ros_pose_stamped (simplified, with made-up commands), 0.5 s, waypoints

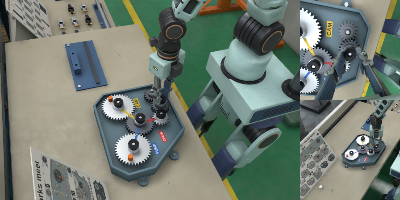R 299 -32 101, 0 0 -100, -91 -41 1, 32. Base. Camera 605 551 828, -27 -60 -75, -94 34 7
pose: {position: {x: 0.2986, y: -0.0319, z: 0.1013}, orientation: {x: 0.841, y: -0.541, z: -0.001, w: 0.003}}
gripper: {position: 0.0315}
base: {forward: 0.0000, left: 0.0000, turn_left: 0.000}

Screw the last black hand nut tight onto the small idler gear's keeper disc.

pose: {position: {x: 0.2986, y: -0.0318, z: 0.1014}, orientation: {x: 0.841, y: -0.541, z: 0.000, w: 0.002}}
gripper: {position: 0.0460}
